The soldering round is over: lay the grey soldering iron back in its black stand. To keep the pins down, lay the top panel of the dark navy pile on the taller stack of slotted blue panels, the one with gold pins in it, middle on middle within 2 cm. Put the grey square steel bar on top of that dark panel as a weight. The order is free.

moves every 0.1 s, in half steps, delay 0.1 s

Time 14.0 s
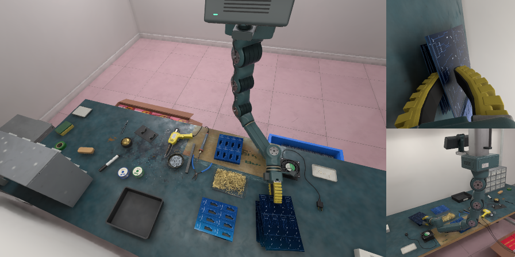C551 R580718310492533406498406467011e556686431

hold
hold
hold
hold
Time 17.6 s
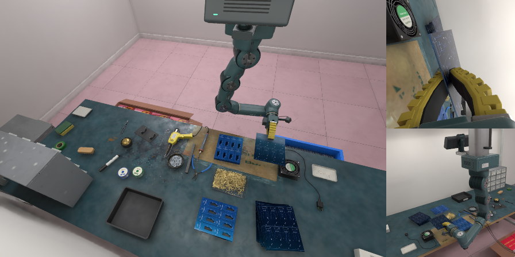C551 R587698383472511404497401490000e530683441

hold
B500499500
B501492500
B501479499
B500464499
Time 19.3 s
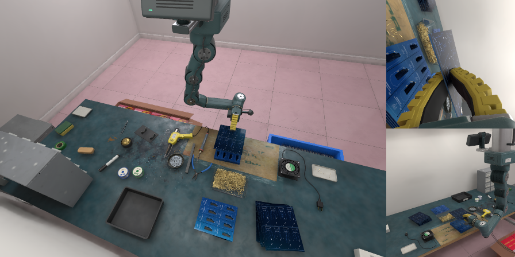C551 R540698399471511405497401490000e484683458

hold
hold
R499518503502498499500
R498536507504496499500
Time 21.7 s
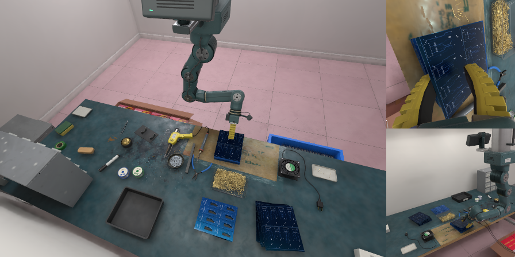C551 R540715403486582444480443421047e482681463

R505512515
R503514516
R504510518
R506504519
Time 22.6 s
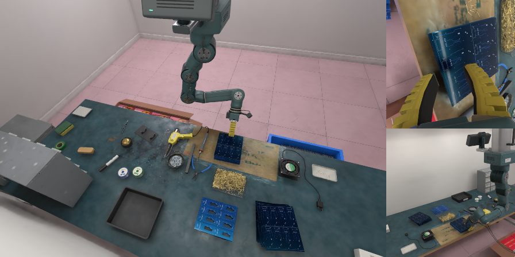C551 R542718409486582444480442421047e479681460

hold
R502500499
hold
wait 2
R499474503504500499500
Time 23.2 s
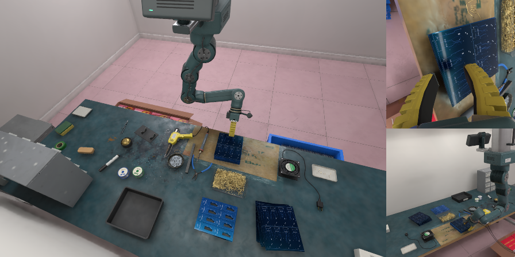C551 R542718409486582444480442421047e480681460

R492450502508504498495
R479452500510522491500
R467468494510542484500
R455484489511554482500
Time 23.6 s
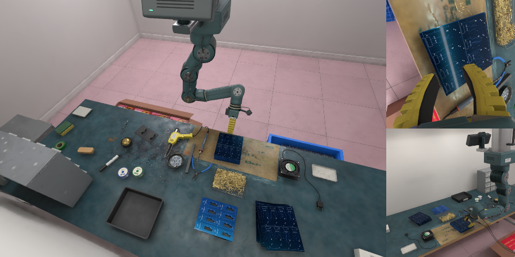C551 R539709409484586451468448421043e481681461

R448494487513558481500
R446498488510560480500
R446498488510560480500
R445498486510562480500
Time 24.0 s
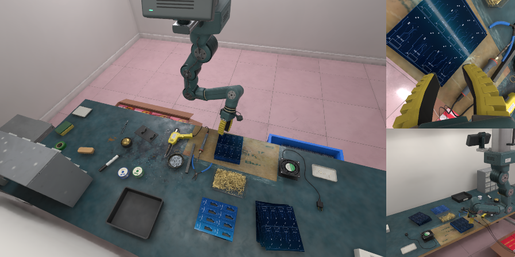C551 R528708407480592466430462439043e484681467

R445498484510562480500
R445500486510560480500
R445500486510560480500
R445498486510560480500
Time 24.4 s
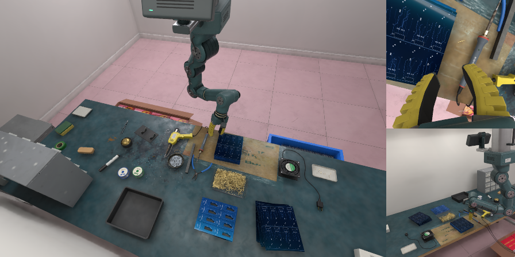C551 R516708404484597483405480475043e491681472

R445498486510560480500
R448498487511558482500
R452498488509552482500
R463498491507540487500
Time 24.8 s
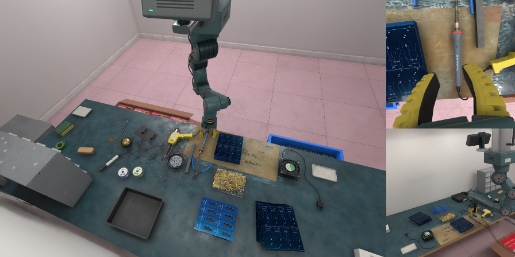C551 R505707401495600497402495517043e500677472

R477500493504526492500
R489500497501514497500
R496500499
R500500500500500500500
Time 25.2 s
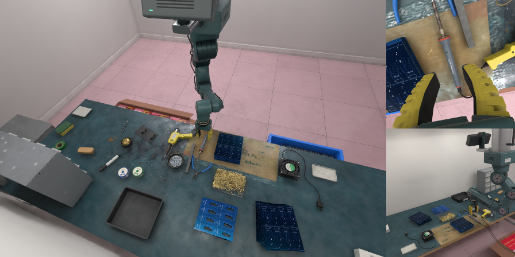C551 R500707399500600500406500534043e503674470

hold
hold
R500520500
R500540500
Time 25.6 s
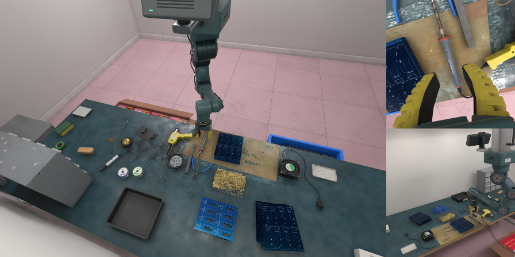C551 R500708399500600500406500533043e503674470

R500554500
R500558500
R499550498
R499538498
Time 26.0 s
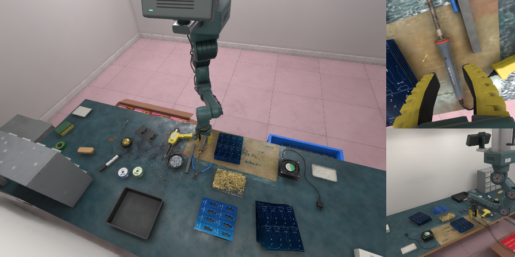C551 R500720399500600500406500533043e503675473

R500532500
R500528500
R500518500
hold
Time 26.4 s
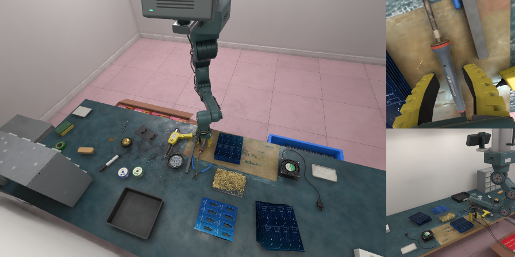C551 R500726399500600500406500533043e502676473

hold
R500500500500500500490
R500500500500500500490
R500500500500500500490
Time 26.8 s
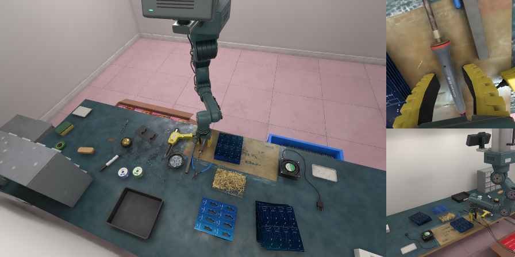C551 R500726399500600500406500533038e502676473

R500500500500500500465
hold
hold
hold
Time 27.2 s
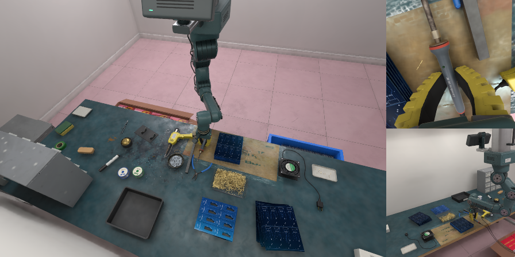C551 R500726399500600500406500533015e502676473

hold
hold
hold
R500480500
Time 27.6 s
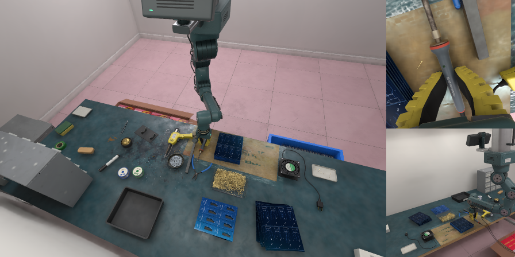C551 R500726399500600500406500533013e502676474

R498454501
R494430500
R484424503500504500500
R465436509500520500500
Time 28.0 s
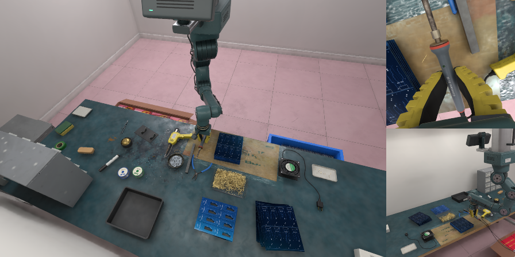C551 R499713399500600499406500534012e503674472

R443458514502538499500
R424476518502550499500
R412486519501554502500
R407494523501556502500
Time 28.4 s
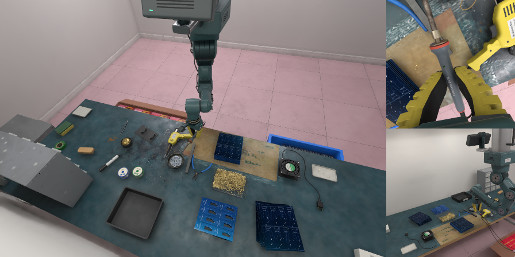C551 R484706403501600500422501563012e507673470

R404496522501556502500
R398498522501556504500
R392500524501554504500
R395504525501552502500
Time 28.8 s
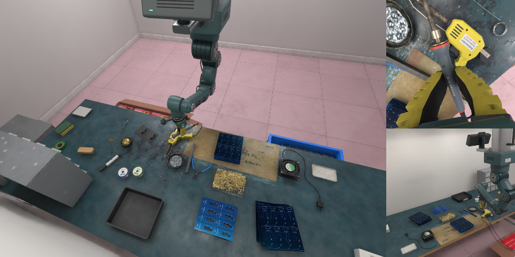C551 R465706407501600500449501586012e508672465

R400506523501550502500
R412508519501552504500
R419508517501554504500
R424510518501554502500
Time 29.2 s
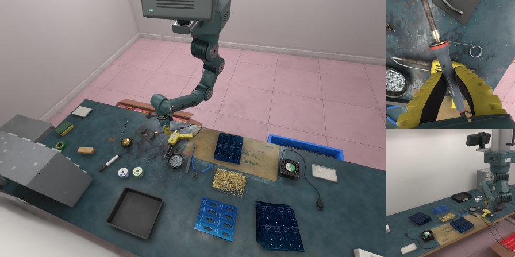C551 R445707412500600500485500599012e503673455

R422510518501554502500
R417512518501556502500
R416512518501556502500
R416512518501554502500
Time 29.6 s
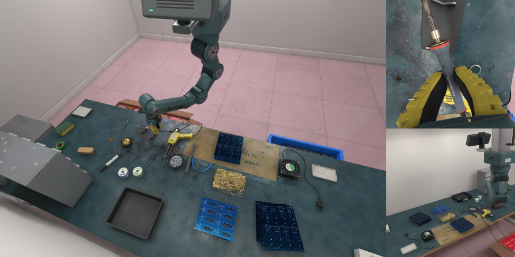C551 R429710416501600500525500597012e494672449

R419514517501550502500
R435512512501540502500
R456508508501528502500
R480504502
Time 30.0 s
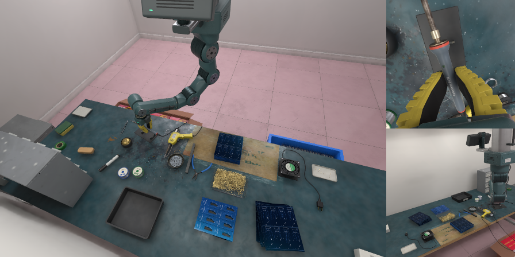C551 R414712420501600500555499584012e483670444

R494500500498504501500
hold
hold
hold
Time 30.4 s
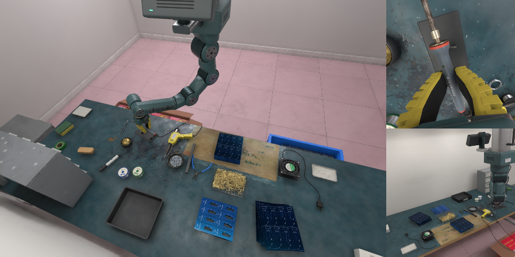C551 R412713420500600500558500582012e481670444

hold
hold
hold
hold
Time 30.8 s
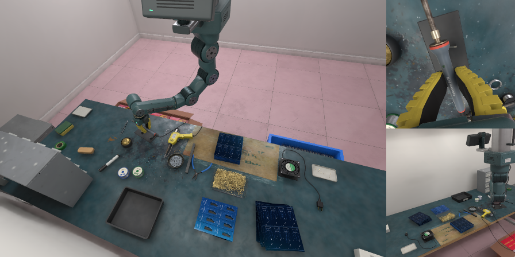C551 R412713420500600500558500582012e481670444

hold
R498516501
R498534501500502500500
R500538500
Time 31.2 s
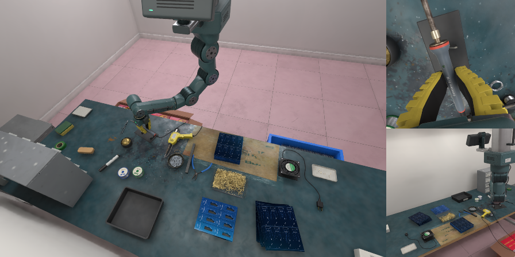C551 R412715420500600500558500581012e481670444

R500532500
R500526500
R500520500501500502536
R500510500
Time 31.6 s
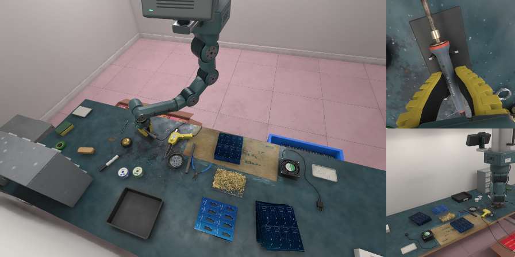C551 R412722420500600500559500581012e482672444

hold
R500502500
hold
hold
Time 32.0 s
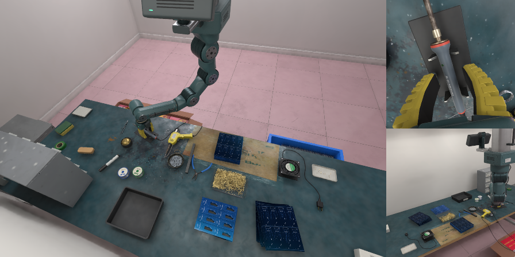C551 R412723420500600500559500581043e483672444

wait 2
R500474500
R502450499500498500489
R512432492500494500500
R529432487499486498500
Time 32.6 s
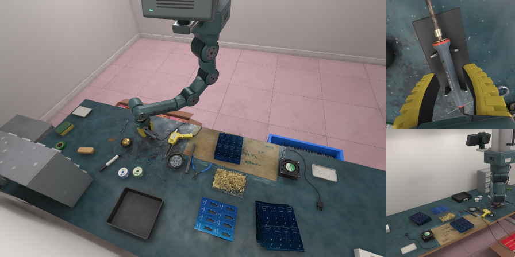C551 R412716420499600500558500582038e483670444

R546450479499466498500
R559476475502446499500
R572492469502438499500
R577498465499438498500
